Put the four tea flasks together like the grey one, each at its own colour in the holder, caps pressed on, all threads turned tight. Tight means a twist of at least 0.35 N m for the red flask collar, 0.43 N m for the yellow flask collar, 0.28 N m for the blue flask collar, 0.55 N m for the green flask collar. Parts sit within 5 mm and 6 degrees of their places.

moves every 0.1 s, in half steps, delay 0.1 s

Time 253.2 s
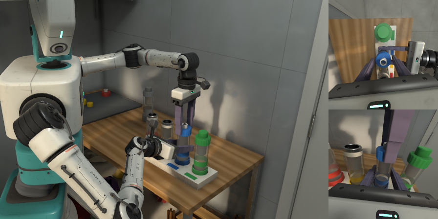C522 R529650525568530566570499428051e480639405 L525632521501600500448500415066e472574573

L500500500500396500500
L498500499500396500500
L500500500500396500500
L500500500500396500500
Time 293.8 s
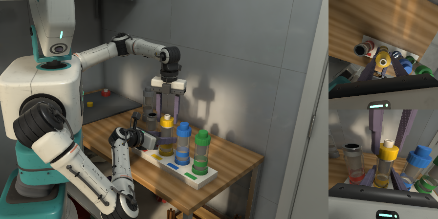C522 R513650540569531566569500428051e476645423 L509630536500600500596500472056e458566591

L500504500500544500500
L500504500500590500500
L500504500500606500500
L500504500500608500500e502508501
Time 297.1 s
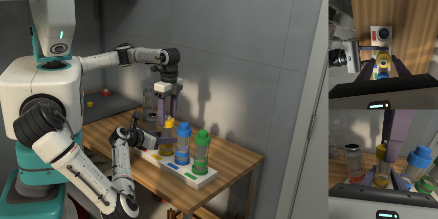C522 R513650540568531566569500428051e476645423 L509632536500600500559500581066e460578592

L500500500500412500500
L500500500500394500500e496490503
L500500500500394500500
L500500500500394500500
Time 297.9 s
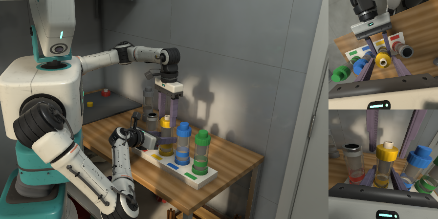C522 R513650540569531566569500428051e476645423 L509632536500600500436500577066e460576592

L500500500500394500500
L498500499500394500500
L500500500500394500500
L500500500500394500500
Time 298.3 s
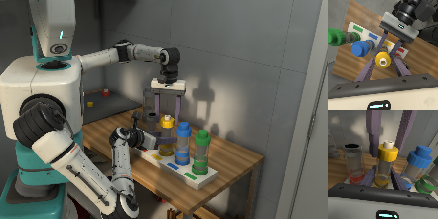C522 R513650540569531566569500428051e476645423 L509632536500600500400500509066e460574592

L500500500500396500500
L500500500500396500500
L500500500500394500500e498488499
L500500500500394500500
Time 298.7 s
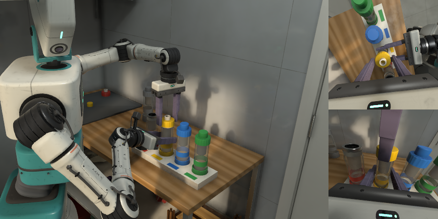C522 R513650540569531566569500428051e476645423 L509632536500600500424500435066e459573592

L500500500500394500500
L500500500500394500500
L500500500500394500500
L500500500500396500500
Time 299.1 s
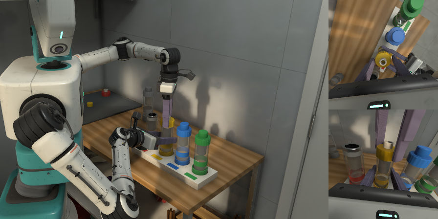C522 R513650540569531566569500428051e476645423 L509632536500600500494500400066e459571592

L500500500500396500500e496482500
L500500500500394500500
L500500500501394498500
L500500500502394501500
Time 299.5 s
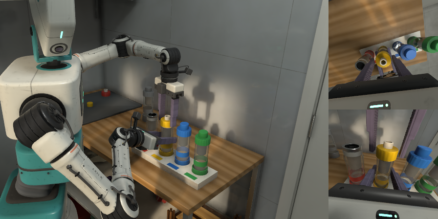C522 R513650540569531566569500428051e476645423 L509632536500600500567500426066e458568592

L500500500500394500500
L500500500500396500500
L500500500500400500478
L500500500500422500500
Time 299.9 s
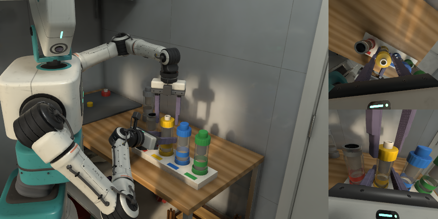C522 R513650540569531566569500428051e476645423 L509632536500600500600500496066e458566592

L500500500500448500500
L500500500500474500500
hold
hold
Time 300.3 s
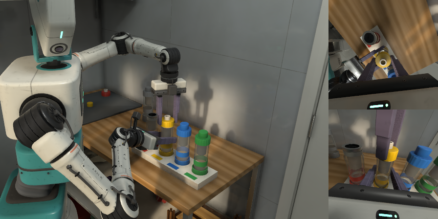C522 R513650540568531566569500428051e476645423 L509632536500600500593500537056e458565591

hold
hold
L500500500499544502500
L500500500499588502500
L500500500500604500500
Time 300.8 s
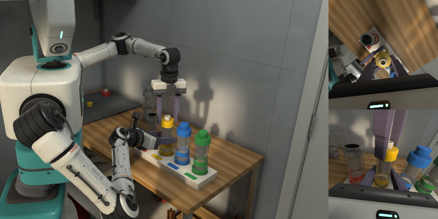C522 R513650540569531566569500428051e476645423 L509632536500600500599500516056e458565591

L498500499500604500500e503506499
L498500499500606500500
L500500500499606502500
L500500500499606502500
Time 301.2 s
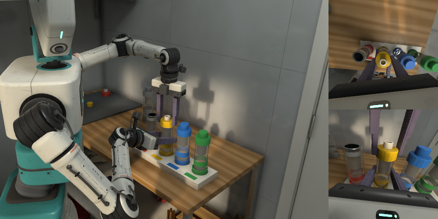C522 R513650540569531566569500428051e476645423 L509632536500600501581500441056e458567592

L500500500499606502500
L498500499500606500500
L498500499499606502500
L500500500499606502500e499504502
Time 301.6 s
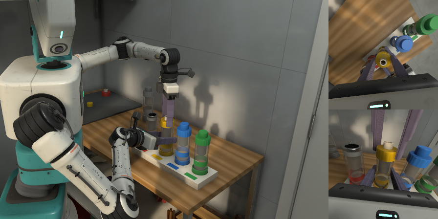C522 R513650540569531566569500428051e476645423 L509632536501600501514501401056e459570592

L500500500499604502500
L500500500499604502500
L498500499499606502500
L498500499499606502500
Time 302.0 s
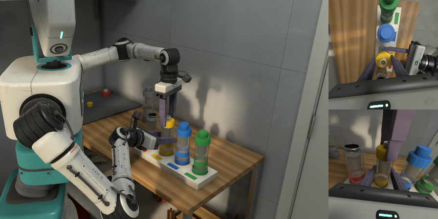C522 R513650540569532566569500428051e476645423 L509632536501600501440501420056e459572592

L498500499499606502500
L498500499499606502500
L498500499499606502500e500500500
L498500499501606503500
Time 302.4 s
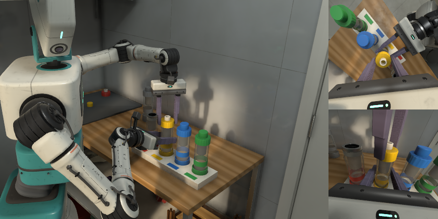C522 R513650540569531566569500428051e476645423 L509632536501600500401501487056e459574592

L498500499501606503500
L498500499501606503500
L498500499499606502500
L498500499499606502500
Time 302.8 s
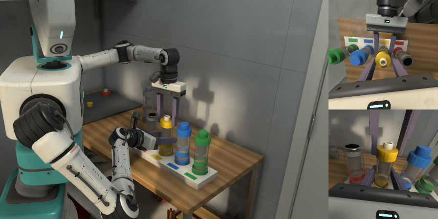C522 R513650540569531566569500428051e476646423 L509632536501600500422501562056e459575592

L498500499501606503500
L500500500501606503500
L500500500501606503500
L498500499499606502500
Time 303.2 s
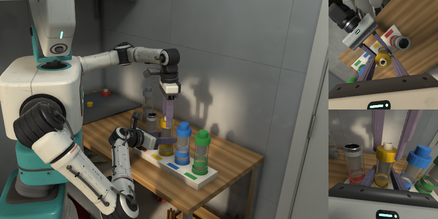C522 R513650540569531566569500428051e476646423 L509632536501600500490500599056e460577592

L498500499500600500510e500498500
L498500499502578501500
L498500499501552503500
L498500499499528502500
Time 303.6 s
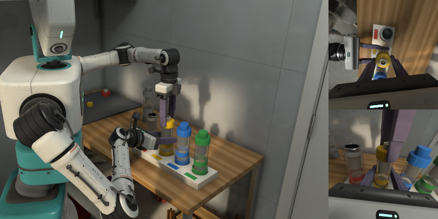C522 R513650540569531566569500428051e476645423 L509632536501600500552500585056e460577592

hold
hold
hold
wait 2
L502500501500456500500
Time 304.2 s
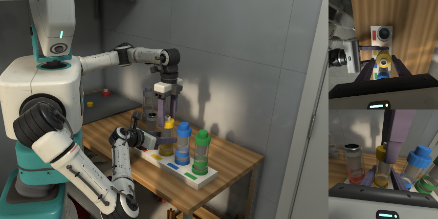C522 R513650540569531566569500428051e476645423 L509632536500600500559500581066e460577592

L502500501500412500500
L500500500500394500500
L500500500500394500500
L500500500500394500500
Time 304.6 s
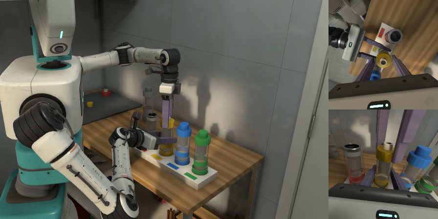C522 R513650540569531566569500428051e476645423 L509632536500600500510500599066e460577592

L500500500500394500500e497488501
L500500500500396500500
L500500500500396500500
L500500500500394500500
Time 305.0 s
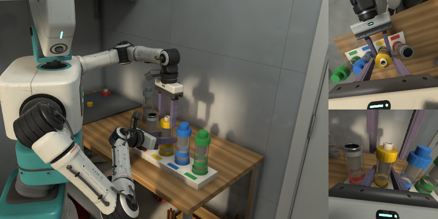C522 R513650540569531566569500428051e476645423 L509632536500600500436500577066e460575592

L500500500500394500500
L500500500500394500500
L500500500500394500500
L500500500500394500500
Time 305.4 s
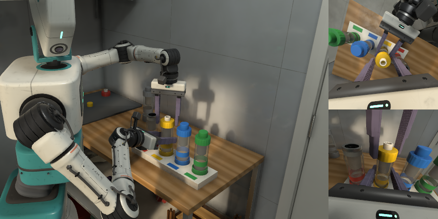C522 R513650540569531566569500428051e476645423 L509632536500600500400500508066e460574592

L500500500500396500500e497488501
L502500501500396500500
L502500501501394498500
L500500500501394498500
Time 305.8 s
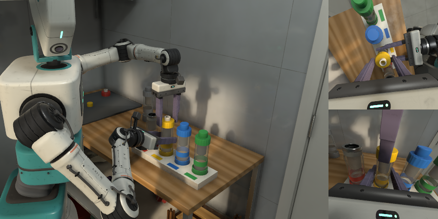C522 R513650540569531566569500428051e476645423 L509632536500600500424500435066e460572592

L498498499500394500500
L500500500498394499500
L500500500500396500500e495486502
L499500502500396500500
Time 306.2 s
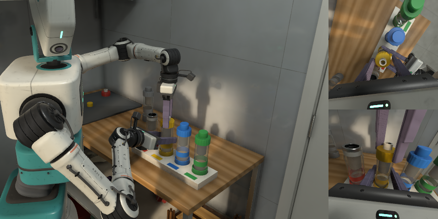C522 R513650540569531566569500428051e476645423 L509632536500600500494500400066e459571592

L500500500500394500500
L500500500500394500500
L500500500500394500500
L500500500500394500500
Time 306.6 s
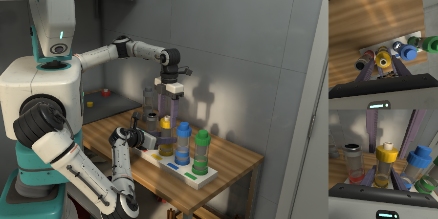C522 R513650540569531566569500428051e476645423 L509632536500600500567500426066e459569592

L500500500500396500500
L500500500500396500500
L500500500500398500478e496482498
L500500500500420500500
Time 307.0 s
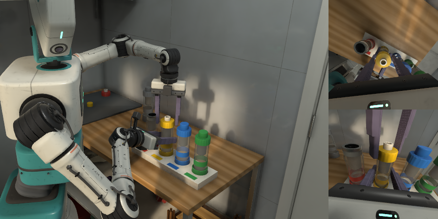C522 R513650540569531566569500428051e476645423 L509632536500600500600500496066e458567592

L500500500500448500500
L498502499499474502500
hold
hold
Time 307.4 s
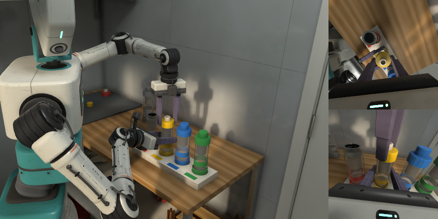C522 R513650540568531566570500428051e476645423 L509632536500600500592500538056e458565592

hold
hold
L500502500500546500500
L500502500502592501500
L500502500501608503500
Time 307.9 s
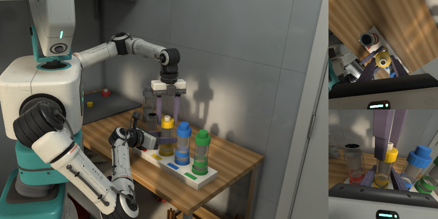C522 R513650540569531566569500428051e476645423 L509632536500600500599500516056e458565592

L500502500499610502500
L500502500499610502500
L498502499500610500500
L498502499500610500500
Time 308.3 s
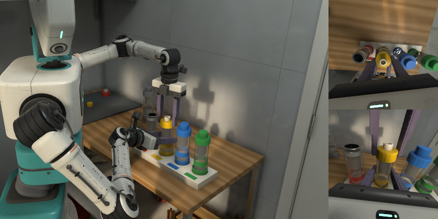C522 R513650540569531566569500428051e476645423 L509632536500600500579500438056e459568592

L500502500499608502500
L500502500499608502500e499504502
L500502500499610502500
L498502499499610502500
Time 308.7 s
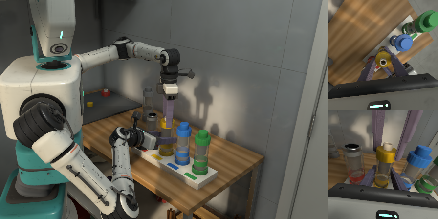C522 R513650540569531566569500428051e476645423 L509632536500600501509501400056e459570592

L500502500499610502500
L500502500499610502500
L498502499499604502500
L498502499499578502500
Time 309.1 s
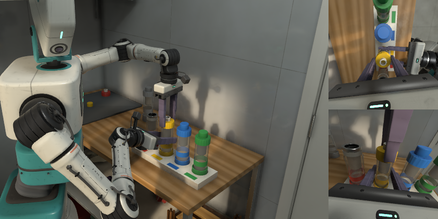C522 R513650540569531566569500428051e476645423 L509633536501600501433501426056e459572592

L498502499499552502500
L500500500499540502500
L498500499499536502500
L498500499499536502500
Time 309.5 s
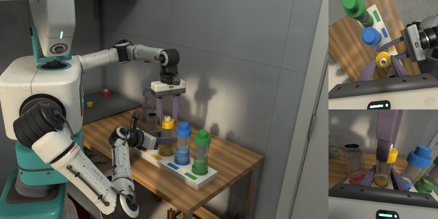C522 R513650540569531566569500428051e476645423 L509633536501600500409501458056e459574592

L498500499499542502500
L498502499499566502500e501496498
L498502499501594503500
L498502499501606503500
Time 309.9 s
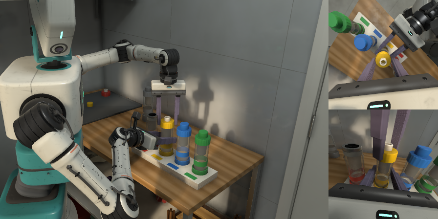C522 R513650540569531566569500428051e476645423 L509633536501600500400501500056e459574592

L498502499501608503500
L500502500499610502500
L498502499501606503500
L498502499501578503500
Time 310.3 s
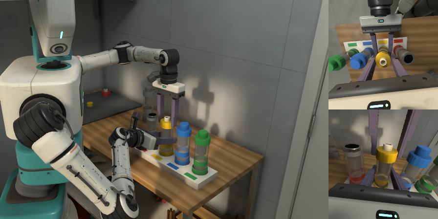C522 R513650540569531566569500428051e476645423 L509633536501600500431501573056e460576592

L498502499501548503500
L500500500499534502500
L500502500499532502500
L498502499499532502500
